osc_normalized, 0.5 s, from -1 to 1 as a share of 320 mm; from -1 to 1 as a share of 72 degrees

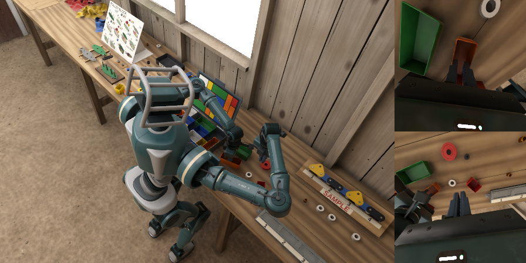R 349 -320 180, 0 -1 -100, 1 -100 1, 4. L 321 -166 43, 0 0 -100, -93 -36 0, 13. Base. Camera -382 -656 1274, 44 46 -77, 73 -68 1

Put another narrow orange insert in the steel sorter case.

[0.000, 0.000, 0.000, 0.000, 0.000, 0.000, 0.87, 0.031, 0.133, 0.234, -0.001, -0.002, 0.264, 0.69, 0.000, 0.000, 0.000]
